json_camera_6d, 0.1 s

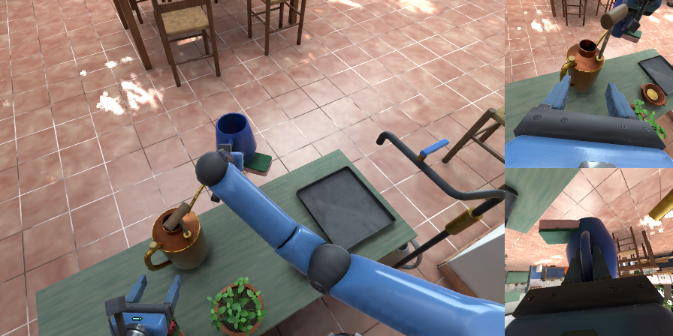R -60 -31 827, 11 -15 98, -99 -2 11, 18. L -203 253 613, 4 -39 92, 100 1 -4, 66. Camera 902, -2 -57 -82
{"right": {"position": [-0.060, -0.031, 0.827], "rotation": [-0.001, 0.989, 0.147, -0.993, -0.018, 0.114], "gripper": 0.018}, "left": {"position": [-0.203, 0.253, 0.613], "rotation": [-0.002, -0.919, -0.395, 0.999, 0.014, -0.038], "gripper": 0.066}}

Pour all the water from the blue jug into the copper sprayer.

{"right": {"position": [-0.091, -0.039, 0.811], "rotation": [0.216, 0.964, 0.155, -0.976, 0.217, 0.013], "gripper": 0.000}, "left": {"position": [-0.203, 0.253, 0.612], "rotation": [-0.002, -0.918, -0.396, 0.999, 0.015, -0.038], "gripper": 0.066}}
